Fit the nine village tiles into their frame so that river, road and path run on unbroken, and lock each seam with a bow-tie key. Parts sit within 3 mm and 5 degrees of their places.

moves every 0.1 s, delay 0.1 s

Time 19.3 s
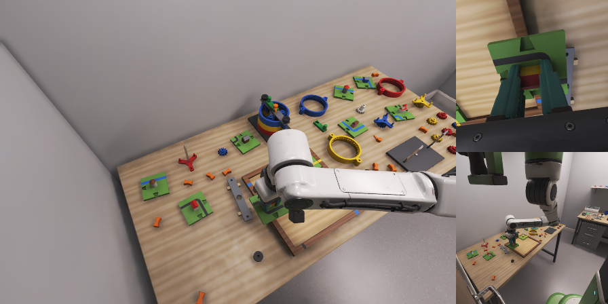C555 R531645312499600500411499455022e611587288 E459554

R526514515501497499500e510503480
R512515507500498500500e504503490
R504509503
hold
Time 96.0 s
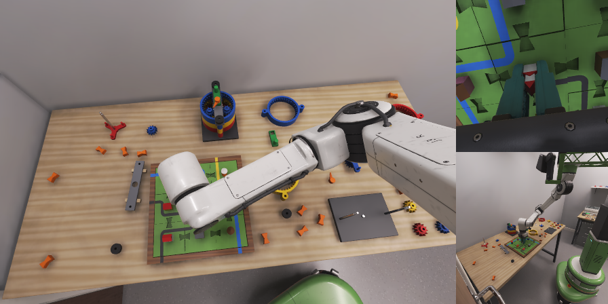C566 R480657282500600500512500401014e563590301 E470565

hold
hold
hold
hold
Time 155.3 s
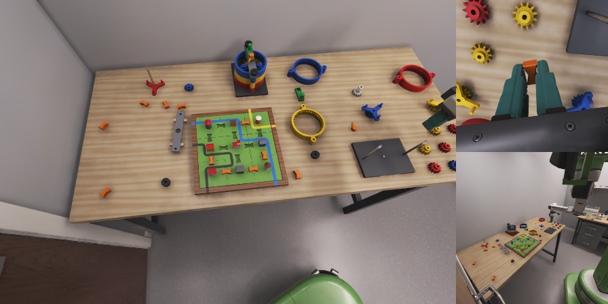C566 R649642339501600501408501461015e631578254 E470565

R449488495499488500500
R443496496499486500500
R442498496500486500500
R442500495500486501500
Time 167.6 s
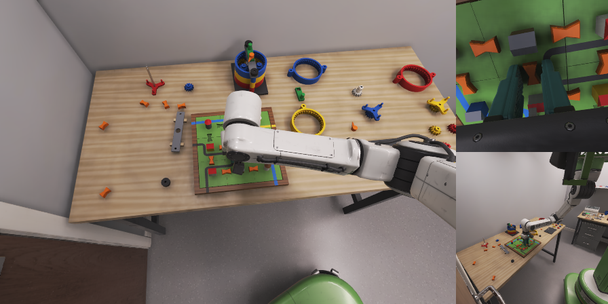C566 R508657317500600500401500489024e587597286 E470565

R500494500e501496504
R500484500
R500472504
R500462511
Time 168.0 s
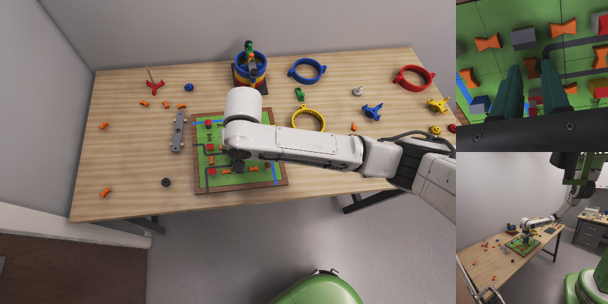C566 R508652317500600500401500489024e588595287 E470565

R501462523
R502472537e496481524
R502484548
R501493554
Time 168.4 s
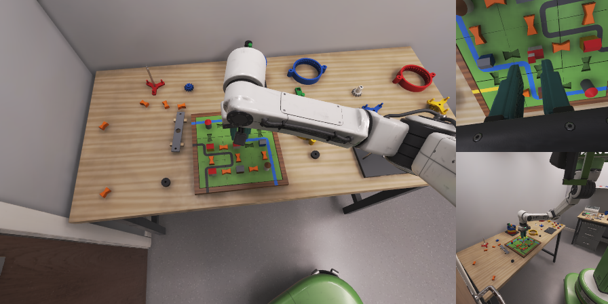C566 R508639330500600500401500489024e587590294 E470565

R501500548
R501503535
R501503520
R501502507
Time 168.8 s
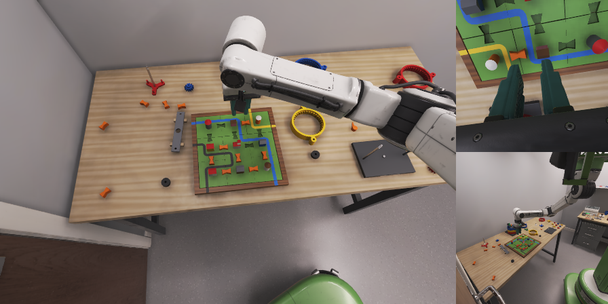C566 R509639348500600500401500489024e582583303 E470565

hold
hold
hold
B501501500
B506506500
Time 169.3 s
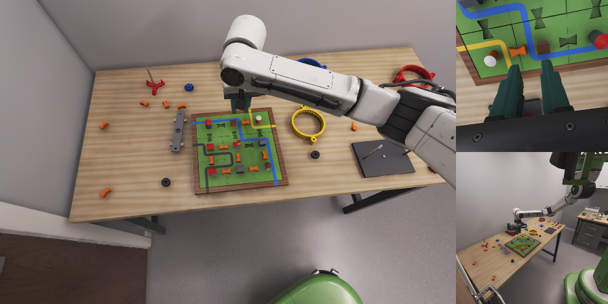C566 R509639349500600500401500489024e582582304 E470565

B512512500
B518517500
B523522500
B527527500
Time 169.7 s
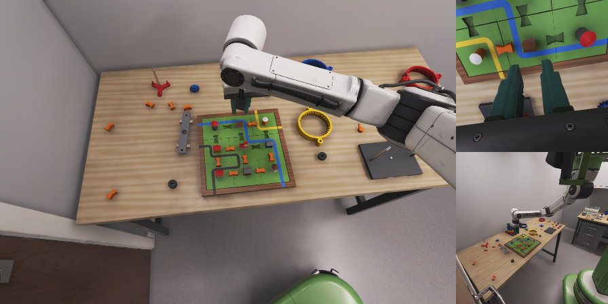C566 R509639349500600500401500489024e582582304 E470565

B531531500
B534533500
B535535500
B535535500
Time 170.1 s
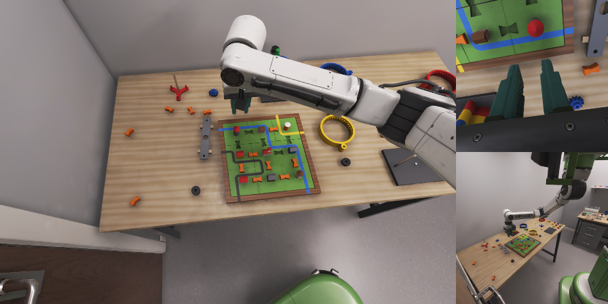C566 R509639349500600500401500489024e582582304 E470565

B535534500
B533533500
B530530500
B527526500
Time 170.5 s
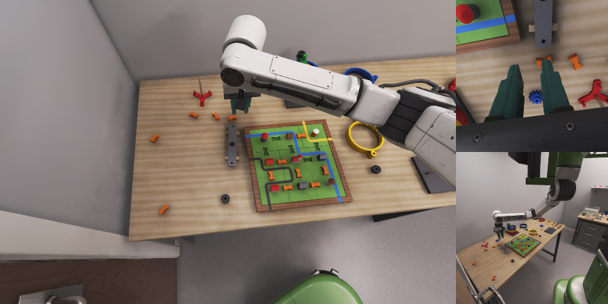C566 R509639348500600500401500489024e582582303 E470565

B522521500
B516516500
B510511500
B505505500
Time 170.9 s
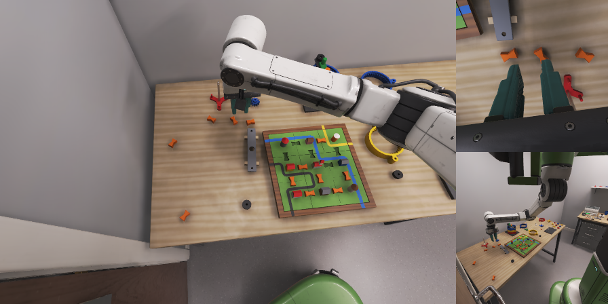C566 R509639349500600500401500489024e582582304 E470565

hold
hold
hold
hold
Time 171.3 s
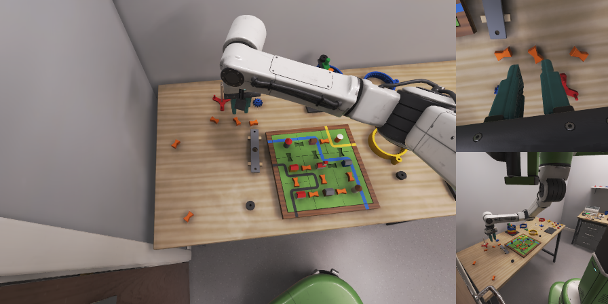C566 R509639349500600500401500489024e582582304 E470565

R500505502500496500500
R499510504500491500500
R498516505500485500500
R497520506500482500500
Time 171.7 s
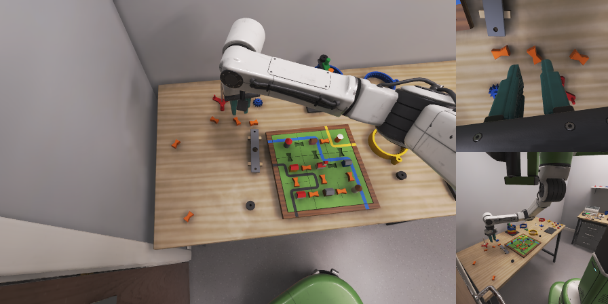C566 R508642350500600500402500480024e581582304 E470565

R497518506500484500500
R498512504500489500500
R500506502500494500500
hold
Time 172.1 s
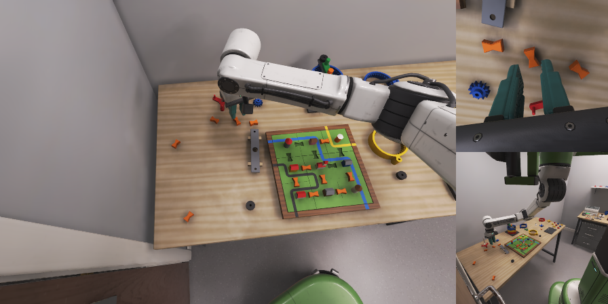C566 R507649352500600500408500460024e579581306 E470565

hold
hold
R500505500500497500500
R500512500500494500500
R500520500500495500500
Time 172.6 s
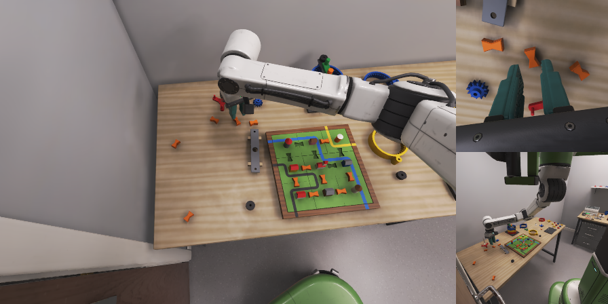C566 R507650352500600500409500458024e579581306 E470565

R500523499
R499519499501499500500
R500511500501499500485
R500505500500500500500
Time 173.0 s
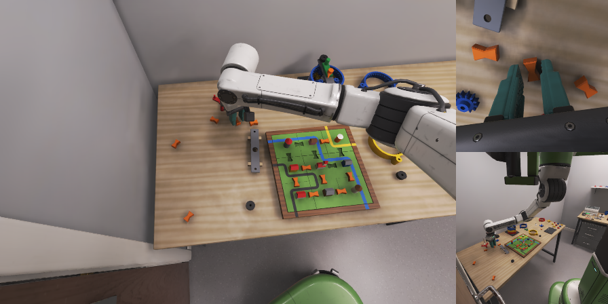C566 R507659352500600500412500453024e577583304 E470565

hold
R500499500
hold
hold
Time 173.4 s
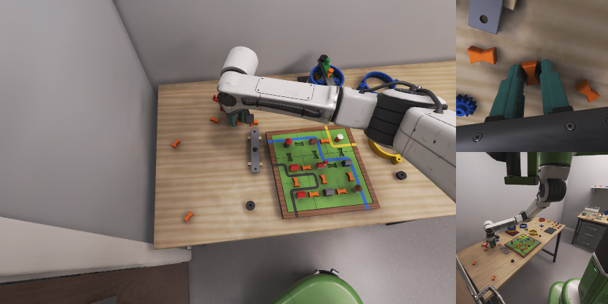C566 R507660352500600500412500453019e576584304 E470565

hold
hold
R500498500
R500489500
R501479499
